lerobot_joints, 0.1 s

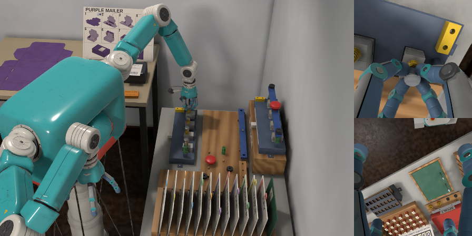R joints 68 64 -27 136 -65 115 -128, 282 -248 401, 0 0 -100, 79 62 0, 126, tips 0 -73 123, 72 0 123, 0 72 123, -72 0 123. L joints 66 110 -128 103 103 -28 -16, 174 641 84, 1 2 -100, -99 13 0, 14, tips 0 13 122, 15 0 123, 0 -14 123, -13 0 123. Torso joints 554. Base. Camera 896 -935 1388, -35 70 -62, 89 45 1
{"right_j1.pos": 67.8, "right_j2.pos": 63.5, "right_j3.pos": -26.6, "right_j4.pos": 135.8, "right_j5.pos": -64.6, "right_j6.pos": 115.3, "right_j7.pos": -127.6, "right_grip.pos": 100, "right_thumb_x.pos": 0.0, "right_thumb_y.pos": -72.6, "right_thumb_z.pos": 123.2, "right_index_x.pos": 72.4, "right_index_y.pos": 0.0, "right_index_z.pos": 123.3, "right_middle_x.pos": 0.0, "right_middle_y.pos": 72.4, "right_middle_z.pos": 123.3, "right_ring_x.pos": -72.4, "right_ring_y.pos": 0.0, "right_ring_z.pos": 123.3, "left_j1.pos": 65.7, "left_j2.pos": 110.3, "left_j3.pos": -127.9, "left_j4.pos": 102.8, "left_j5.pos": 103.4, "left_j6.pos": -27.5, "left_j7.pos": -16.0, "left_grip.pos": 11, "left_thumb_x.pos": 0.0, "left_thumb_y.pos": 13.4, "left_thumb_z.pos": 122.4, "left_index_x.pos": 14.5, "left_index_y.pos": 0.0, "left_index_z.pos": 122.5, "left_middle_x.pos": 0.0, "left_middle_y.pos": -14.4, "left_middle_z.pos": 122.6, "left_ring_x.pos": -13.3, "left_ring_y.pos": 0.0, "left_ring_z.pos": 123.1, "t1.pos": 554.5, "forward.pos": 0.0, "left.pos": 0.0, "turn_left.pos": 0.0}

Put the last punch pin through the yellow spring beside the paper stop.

{"right_j1.pos": 67.8, "right_j2.pos": 63.5, "right_j3.pos": -26.6, "right_j4.pos": 135.7, "right_j5.pos": -64.6, "right_j6.pos": 115.3, "right_j7.pos": -127.6, "right_grip.pos": 100, "right_thumb_x.pos": 0.0, "right_thumb_y.pos": -72.5, "right_thumb_z.pos": 123.2, "right_index_x.pos": 72.3, "right_index_y.pos": 0.0, "right_index_z.pos": 123.3, "right_middle_x.pos": 0.0, "right_middle_y.pos": 72.3, "right_middle_z.pos": 123.3, "right_ring_x.pos": -72.3, "right_ring_y.pos": 0.0, "right_ring_z.pos": 123.3, "left_j1.pos": 65.7, "left_j2.pos": 110.3, "left_j3.pos": -127.9, "left_j4.pos": 102.8, "left_j5.pos": 103.5, "left_j6.pos": -27.5, "left_j7.pos": -16.1, "left_grip.pos": 14, "left_thumb_x.pos": 0.0, "left_thumb_y.pos": 15.7, "left_thumb_z.pos": 122.5, "left_index_x.pos": 16.7, "left_index_y.pos": 0.0, "left_index_z.pos": 122.6, "left_middle_x.pos": 0.0, "left_middle_y.pos": -16.6, "left_middle_z.pos": 122.8, "left_ring_x.pos": -15.5, "left_ring_y.pos": 0.0, "left_ring_z.pos": 123.3, "t1.pos": 554.4, "forward.pos": 0.0, "left.pos": 0.0, "turn_left.pos": 0.0}
